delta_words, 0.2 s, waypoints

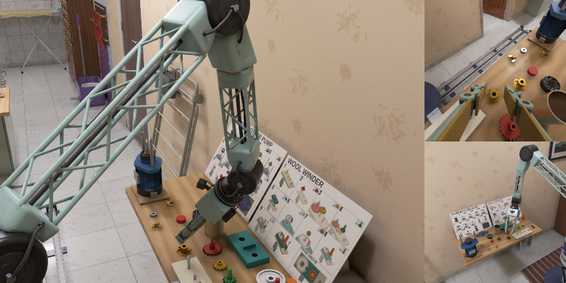R -77 828 1160, -51 80 32, 53 -1 85, 46. Base. Camera 913, 0 40 92, 100 0 0

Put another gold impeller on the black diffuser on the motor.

R right 0 tipnear 1
